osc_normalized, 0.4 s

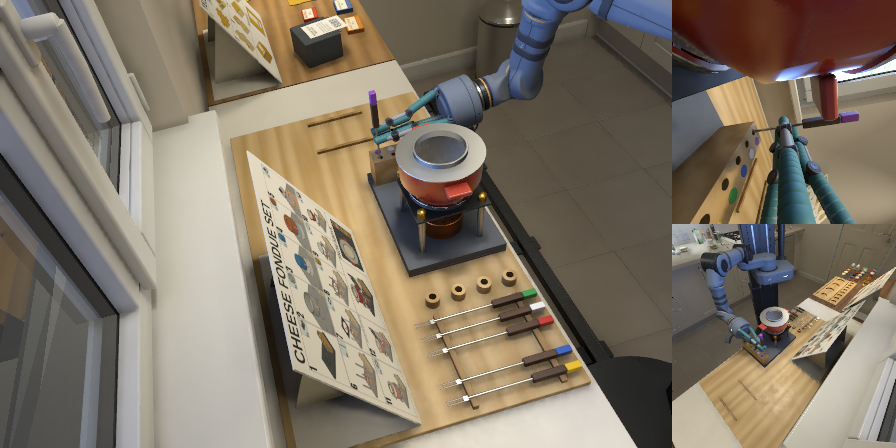R 635 -253 954, 90 40 -15, -8 51 86, 7. Base. Camera 487 617 1662, 20 -65 -73, -98 -16 -13

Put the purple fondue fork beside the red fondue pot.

[0.000, -0.001, -0.033, 0.000, 0.000, 0.000, 0.99, 0.000, 0.000, 0.000]
